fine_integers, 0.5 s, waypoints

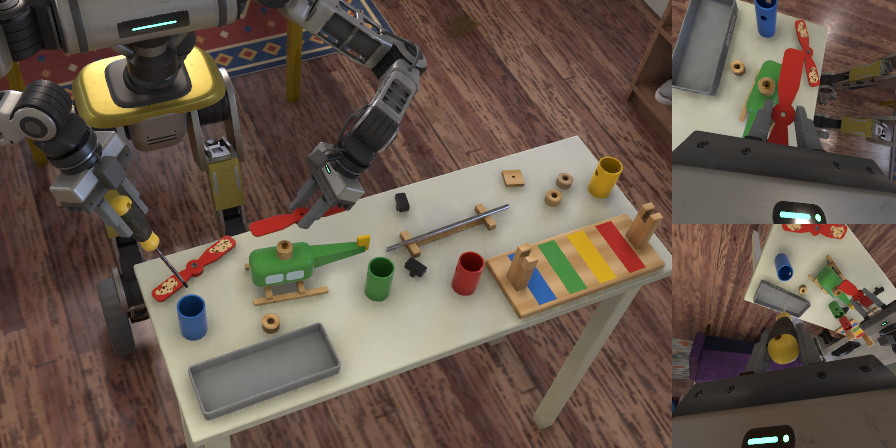R 457 -124 329, 27 37 -89, -72 69 6, 33. L 392 167 143, 3 -60 -80, -100 -4 0, 31. Base. Camera 1232 -174 1308, -55 27 -79, 36 93 7
45709,-12369,32865,-10464,25053,3344,3262,39200,16699,14322,18990,-18204,6309,3075,0,0,0

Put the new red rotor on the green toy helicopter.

45696,-12372,32926,-10458,25037,3353,2266,41193,14130,13924,18989,-18200,6309,39,-8,1,0
